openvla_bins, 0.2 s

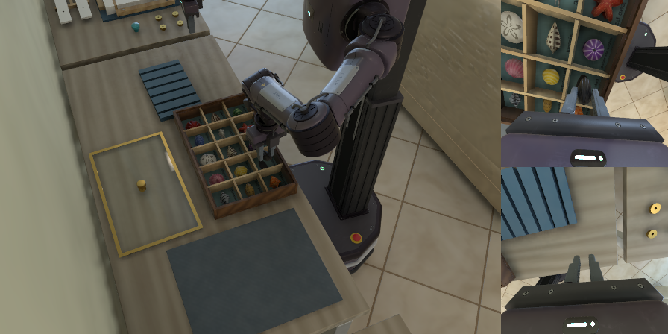R -209 -490 1743, 0 62 78, -28 -75 60, 16. L 45 -39 1479, -1 62 78, 86 -39 32, 27. Base. Camera 1198, 0 -62 -79

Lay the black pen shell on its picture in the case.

128 128 128 128 128 128 37 129 129 127 128 133 134 57 128 128 128
